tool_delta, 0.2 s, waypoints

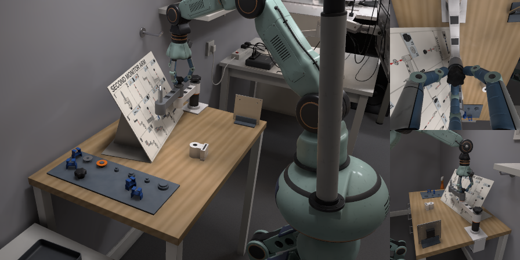R -40 547 1418, 1 100 2, 58 1 -82, 33, tips 0 -23 147, 23 13 147, -21 12 147. Base. Camera 1529, 2 48 88, 100 -5 0

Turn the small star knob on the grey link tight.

R500500500500500500481t500518491i477487489m522487487
